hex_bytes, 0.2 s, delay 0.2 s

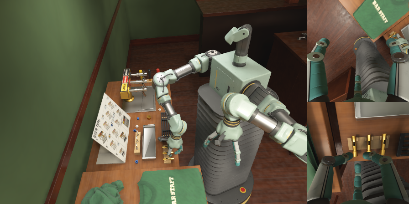R 25 1128 833, -17 99 0, 53 9 84, 29, tips 0 -23 147, 20 12 147, -20 12 147. L 240 754 569, 0 100 0, -98 0 21, 142, tips 0 82 147, 71 -41 147, -71 -41 147. Base. Camera 1204, -5 65 76, 100 8 0

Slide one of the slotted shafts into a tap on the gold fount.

800800800800800800CB7800800800800800800800800800800800800800800800000800800800800800800800800800800800800
